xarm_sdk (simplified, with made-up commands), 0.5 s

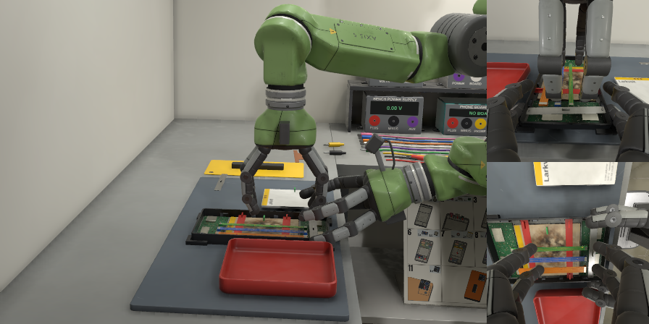R 445 -44 55, -2 0 -100, -100 0 2, 78, tips 18 -51 147, 18 43 147, -18 44 147, -18 -45 147. L 403 -41 39, 94 0 -34, 0 -100 0, 97, tips 18 57 147, 18 -56 147, -18 -70 144, -18 65 145. Base. Camera 428 1026 379, 7 -97 -24, -100 -8 1
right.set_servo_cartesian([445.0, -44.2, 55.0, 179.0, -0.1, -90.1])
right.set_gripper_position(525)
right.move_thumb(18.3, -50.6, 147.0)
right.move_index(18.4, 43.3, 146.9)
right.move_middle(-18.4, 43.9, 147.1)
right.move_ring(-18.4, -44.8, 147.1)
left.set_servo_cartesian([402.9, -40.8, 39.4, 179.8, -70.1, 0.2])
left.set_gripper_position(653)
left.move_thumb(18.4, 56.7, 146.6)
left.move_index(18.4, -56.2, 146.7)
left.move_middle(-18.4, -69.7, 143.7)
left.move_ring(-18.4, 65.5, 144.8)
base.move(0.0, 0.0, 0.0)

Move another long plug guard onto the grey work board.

right.set_servo_cartesian([437.1, -45.5, 53.4, 178.2, -0.7, -90.1])
right.set_gripper_position(258)
right.move_thumb(18.3, -31.8, 147.0)
right.move_index(18.4, 19.7, 147.0)
right.move_middle(-18.4, 20.6, 147.1)
right.move_ring(-18.4, -21.5, 147.1)
left.set_servo_cartesian([404.3, -41.5, 37.1, 179.7, -70.2, 0.3])
left.set_gripper_position(654)
left.move_thumb(18.4, 56.4, 146.1)
left.move_index(18.4, -56.1, 146.4)
left.move_middle(-18.4, -15.6, 143.0)
left.move_ring(-18.4, 15.4, 143.1)
